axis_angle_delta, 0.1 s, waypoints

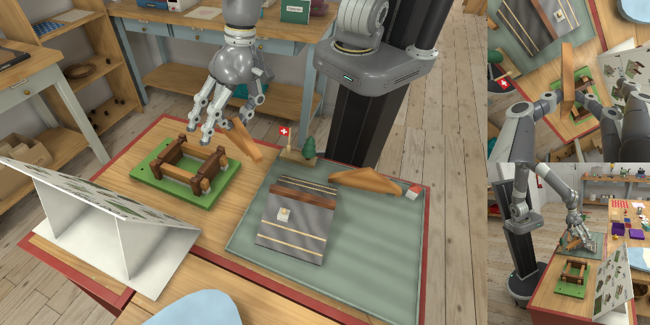R 585 136 238, 17 4 -98, 98 6 17, 15, tips 0 -21 175, 30 95 176, 0 17 177, -30 96 176. Camera 817 610 633, -32 -62 -71, -86 51 -5

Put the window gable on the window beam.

position: 2.9 -6.8 -1.1; rotation: -0.02 0.02 1.00 13.0; gripper: 0.0; thumb: 0.0 1.2 -0.5; index: 0.0 0.0 -0.1; middle: 0.0 -1.8 -0.7; ring: 0.0 0.0 0.0
